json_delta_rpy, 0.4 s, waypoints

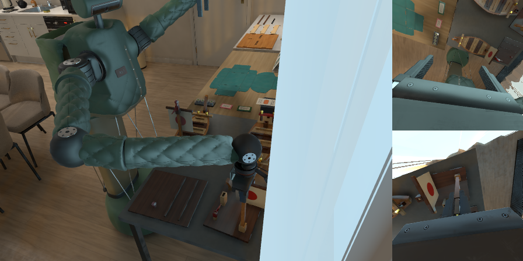R 904 -457 195, 0 0 -100, -6 -100 0, 11. L 523 195 623, 0 0 -100, 14 -99 0, 110. Camera 1043 -1044 907, -36 73 -58, 92 39 -8

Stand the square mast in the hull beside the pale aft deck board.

{"right": {"position": {"x": 0.0, "y": 3.3, "z": 61.7}, "rotation": {"roll": 0.0, "pitch": -0.2, "yaw": 0.0}, "grip": 0.00}, "left": {"position": {"x": -0.5, "y": -0.1, "z": 0.2}, "rotation": {"roll": -0.1, "pitch": -0.4, "yaw": -0.1}}}
